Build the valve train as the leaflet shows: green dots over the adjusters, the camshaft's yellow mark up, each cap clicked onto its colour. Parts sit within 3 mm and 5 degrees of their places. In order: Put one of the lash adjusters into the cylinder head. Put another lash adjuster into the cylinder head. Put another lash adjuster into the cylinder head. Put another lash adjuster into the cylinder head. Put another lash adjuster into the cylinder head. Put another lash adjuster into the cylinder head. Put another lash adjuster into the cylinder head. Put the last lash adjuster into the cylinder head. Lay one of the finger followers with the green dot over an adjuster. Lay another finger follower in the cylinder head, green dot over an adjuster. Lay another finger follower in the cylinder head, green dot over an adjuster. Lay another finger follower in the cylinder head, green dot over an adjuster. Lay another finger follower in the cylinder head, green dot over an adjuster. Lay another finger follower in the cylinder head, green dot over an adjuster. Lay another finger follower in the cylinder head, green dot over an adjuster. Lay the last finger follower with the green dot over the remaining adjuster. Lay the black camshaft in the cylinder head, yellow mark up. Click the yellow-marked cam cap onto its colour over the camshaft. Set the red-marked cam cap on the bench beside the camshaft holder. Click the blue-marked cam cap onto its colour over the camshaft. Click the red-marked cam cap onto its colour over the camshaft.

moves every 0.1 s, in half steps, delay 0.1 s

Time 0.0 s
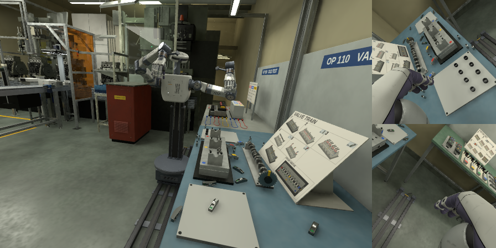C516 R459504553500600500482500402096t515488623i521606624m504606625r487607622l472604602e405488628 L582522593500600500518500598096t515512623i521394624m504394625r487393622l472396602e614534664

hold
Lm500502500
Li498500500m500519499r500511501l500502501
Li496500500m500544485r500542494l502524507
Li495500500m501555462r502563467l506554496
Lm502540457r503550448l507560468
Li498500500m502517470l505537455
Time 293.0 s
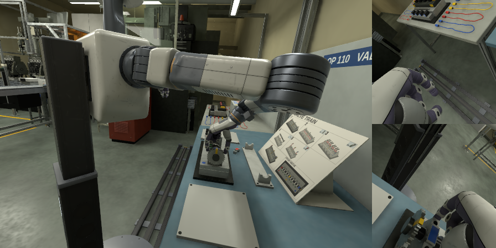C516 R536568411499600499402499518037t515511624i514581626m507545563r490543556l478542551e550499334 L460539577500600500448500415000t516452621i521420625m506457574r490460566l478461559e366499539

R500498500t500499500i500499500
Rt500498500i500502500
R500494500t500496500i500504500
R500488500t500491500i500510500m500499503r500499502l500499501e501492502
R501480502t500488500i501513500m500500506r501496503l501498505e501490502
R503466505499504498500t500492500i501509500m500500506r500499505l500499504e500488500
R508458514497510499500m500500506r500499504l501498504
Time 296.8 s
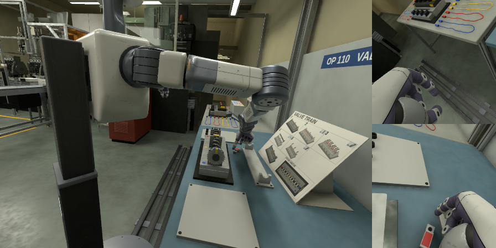C516 R581588476480597517565500576056t515498624i515595626m507543574r490540566l479539559e562502378 L460539577500600500448500415000t516452621i521420625m506457574r490460566l478461559e366499539

R502530499e499512510
R502538499i500497500e498516513
R501532502t500504500i500497500e498516513
R501522502500502500500t500504500i500497500e498512508
R500514500t500504500i500497500
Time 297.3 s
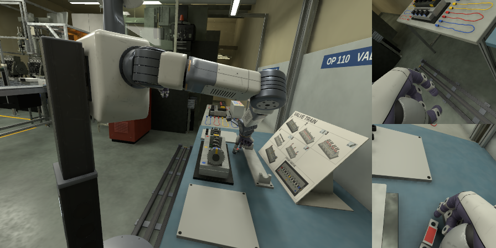C516 R581595476480597517565500576046t515505625i515589626m507543574r490540566l479539559e561505380 L460539577500600500448500415000t516452621i521420625m506457574r490460566l478461559e366499539

Rt500504500i500497500
Rt500504500i500497500
Rt500504500i500497500
Rt500503500i500497500
Rt500503500i500496500
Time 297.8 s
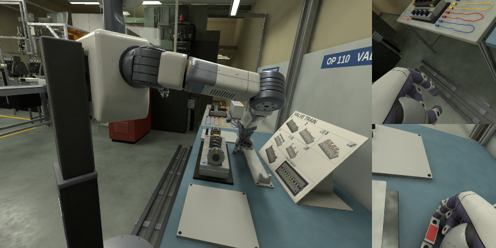C516 R582596476480597517565500576038t515511625i515585626m507543574r490540566l479539559e561506380 L460539577500600500448500415000t516452621i521420625m506457574r490460566l478461559e366499539

Rt500503500
R500492500t499500500i500500499
R500484500t501508499i501492499m500500499r500500499l500501499
R500466500500506500500t501517498i501483498m500500497r500500497l500500498
R498450501500514500500t502523496i502478497l501500497
R494430501500524500500m500500497r500500497l501500497
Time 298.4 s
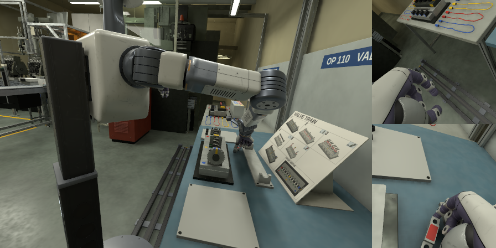C516 R582592476481597517567500574035t515513624i515583625m507543572r490540564l479539558e562504378 L460539577500600500448500415000t516452621i521420625m506457574r490460566l478461559e366499539

R489416504500532500500t501524496i502476497m500500497r500500497
R482404508500544500500i502475496m500500497r500500497l500500498e502472487
R471400515500552500500m500500497r500500497l500500498e502468503
R459404522500556500500t502524496m500500497r500500497l500501498e502468527
R449416528500556500500e501474548
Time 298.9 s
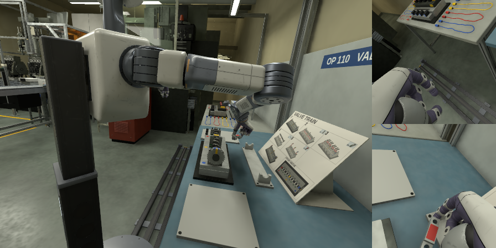C516 R578570478488596523587500548034t515513624i515582625m507543567r491540560l479539554e562497376 L460539577500600500448500415000t516452621i521420625m506457574r490460566l478461559e366499538

R435432536498556501500m500500497r500501498l500501498e498476575
R422448541498556501500e493482595
R410464548498554501500e482490615
R407482550498552501500m500501499r499501499l500501499e475500624
R418510546498544501500e469514616
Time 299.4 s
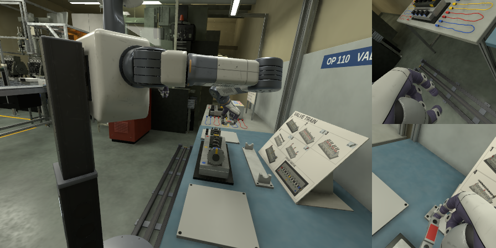C516 R562557487499596527600500505034t515513624i515582625m507543564r491541557l479540552e560494397 L460539577500600500448500415000t516452621i521420625m506457574r490460566l478461559e366499539

R435534536498534501500e468524595
R463544520498522501500m500501499r500502499
R485536506498512501500
R497524499
R500512500
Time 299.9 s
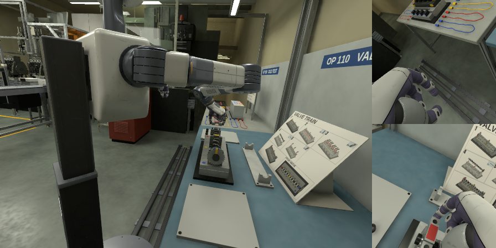C516 R551563493504597526598500483035t515513624i515582625m507545562r490543556l478541551e555499411 L460539577500600500448500415000t516452621i521420625m506457574r490460566l478461559e366499539

hold
hold
R500502500
hold
hold
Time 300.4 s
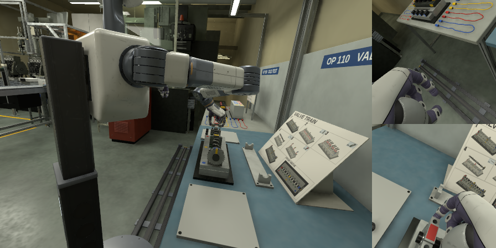C516 R551564493504597525599500483035t515513624i515582625m507545562r490543556l478541551e555499411 L460539577500600500448500415000t516452621i521420625m506457574r490460566l478461559e366499538

hold
R497502499502502499500
R496506500503502498500
R496510500
R500512500
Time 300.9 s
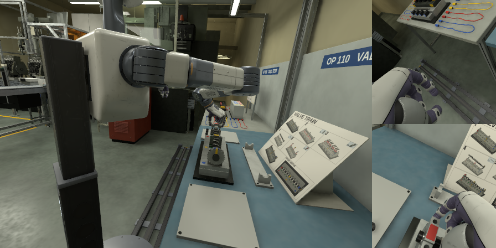C516 R551565493505596527598500482035t515513624i515582625m507545562r490543556l478541551e555500411 L460539577500600500448500415000t516452621i521420625m506457574r490460566l478461559e366499538

R500512500
R500514500
R500514500
R500514500
R500514500
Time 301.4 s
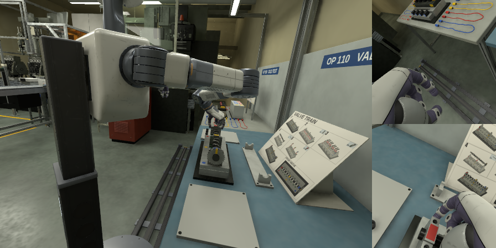C516 R551568493505596527598500482035t515513624i515582625m507545562r490543556l478541551e555502411 L460539577500600500448500415000t516452621i521420625m506457574r490460566l478461559e366499538

R500516500
R500516500
hold
R500508500
R500500500
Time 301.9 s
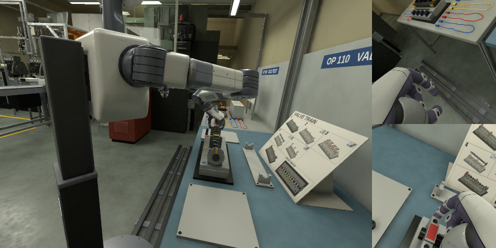C516 R551569493505596527598500482035t516513624i515582625m507545562r490543556l478541551e555503411 L460539577500600500448500415000t516452621i521420625m506457574r490460566l478461559e366499538

R500496500
R500492500
R500492500
hold
hold
R500496500t501513499i501488499
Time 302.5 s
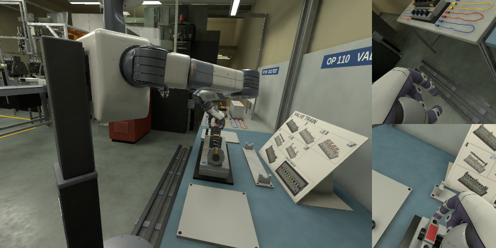C516 R551568493505596527598500482036t515513624i515582625m507545562r490543556l478541551e555502411 L460539577500600500448500415000t516452621i521420625m506457574r490460566l478461559e366499538

R500498500t501500500i501500500
Rt500498500i500502500
R500496500t500496500i500504500
R500490500t500489500i500510500m500499503r500499502l500499501e501486502
R499480498t500486500i500513500m500499506r500500504l501497503
R497464499t500490500i500508500m500500507r500499503l500498505
R497448499498498501500m500500506r500498506
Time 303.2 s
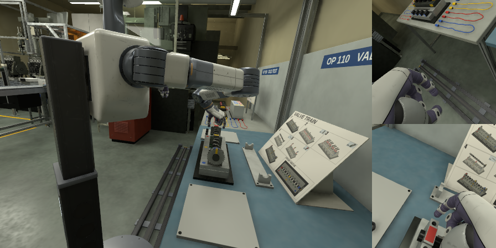C516 R551565493505596527598500482056t515499625i515595625m507544567r490542559l479539553e555499411 L460539577500600500448500415000t516452621i521420625m506457574r490460566l478461559e366499539

R492430502497494502500m500500505l500500502
R481416504496490500500t500501500m500499504r500500503l501500502e501452497
R458406508493484500500r500500502e494440510
R434402514491480501500r500500502l500500502
R407416520489478502500l500500502
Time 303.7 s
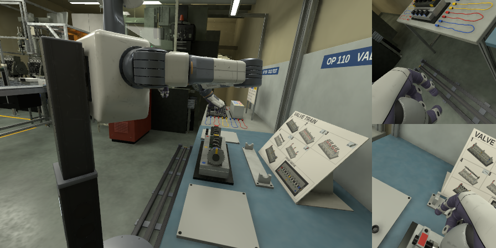C516 R546547494503597524599500490057t515498625i515596625m507543573r490541564l479539557e555488412 L460539577500600500448500415000t516452621i521420625m506457574r490460566l478461559e366499539

R391436520487478501500m500500501
R379458523487476501500r500500501l500500501
R379472523488476500500e450460569
R388488522490480499500e447450564
R402494518493484500500e448462558
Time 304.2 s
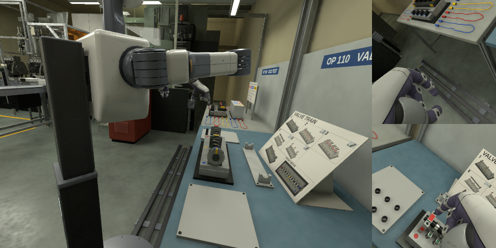C516 R519535499499599515600500509056t515498625i515596625m507543574r490541566l478539559e545479427 L460539577500600500448500415000t516452621i521420625m506457574r490460566l478461559e366499539

R425502514496490500500e463486543
R448508510496494500500
R471512506
R485514502498498501500
R494510501
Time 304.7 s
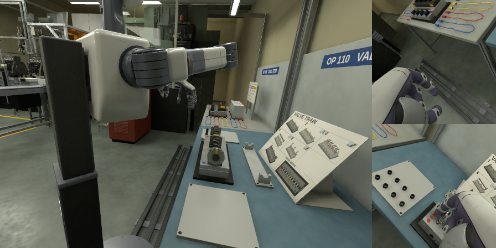C516 R504536501499599511599500515056t515498625i515596625m507543574r490541566l478539559e538478434 L460539577500600500448500415000t516452621i521420625m506457574r490460566l478461559e366499539

hold
hold
hold
hold
hold
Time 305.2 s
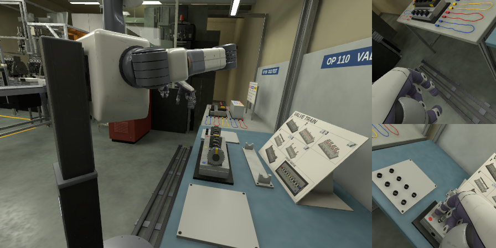C516 R504537501498599511599500516056t515498625i515596625m507543574r490541566l478539559e538478435 L460539577500600500448500415000t516452621i521420625m506457574r490460566l478461559e366499539

hold
hold
hold
hold
hold
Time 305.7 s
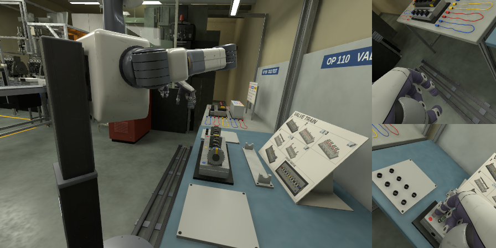C516 R504537501498599511599500516056t515498625i515596625m507543574r490541566l478539559e538478435 L460539577500600500448500415000t516452621i521420625m506457574r490460566l478461559e366499539

done
